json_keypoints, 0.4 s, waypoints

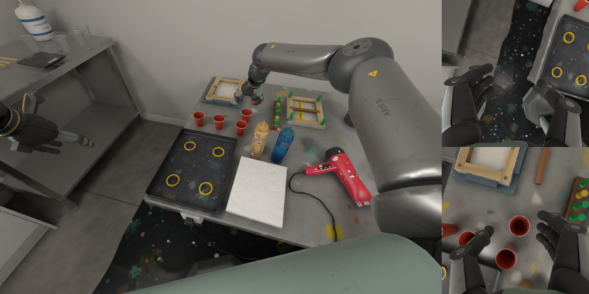R 813 -283 152, 47 -5 -88, -10 -100 0, 76, tips 0 -48 145, 23 46 147, 0 46 147, -23 46 147. L 536 352 279, 40 -9 -91, -21 -98 1, 77, tips 0 48 145, 23 -46 147, 0 -46 147, -23 -46 147. Base. Camera 130 -14 665, 62 -12 -78, -19 -98 0
{"right": {"points": [757.1, -277.6, 258.0, 817.9, -235.1, 152.1, 808.6, -331.0, 152.1], "thumb": [0.0, -48.2, 145.3], "index": [23.0, 45.9, 146.5], "middle": [0.0, 45.9, 146.5], "ring": [-23.0, 45.9, 146.5]}, "left": {"points": [488.4, 363.5, 388.6, 526.1, 305.1, 279.5, 546.6, 399.6, 278.9], "thumb": [0.0, 48.1, 145.2], "index": [23.0, -46.3, 146.8], "middle": [0.0, -46.3, 146.8], "ring": [-23.0, -46.3, 146.8]}, "base": [0.0, 0.0, 0.000]}

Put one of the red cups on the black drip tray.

{"right": {"points": [757.8, -277.6, 245.0, 818.6, -235.2, 139.1, 809.3, -330.6, 139.0], "thumb": [0.0, -47.8, 145.3], "index": [23.0, 46.2, 146.5], "middle": [0.0, 46.2, 146.5], "ring": [-23.0, 46.2, 146.5]}, "left": {"points": [488.6, 363.5, 375.1, 526.2, 305.0, 266.0, 546.9, 399.8, 265.4], "thumb": [0.0, 48.5, 145.2], "index": [23.0, -47.0, 146.8], "middle": [0.0, -47.0, 146.8], "ring": [-23.0, -47.0, 146.8]}}
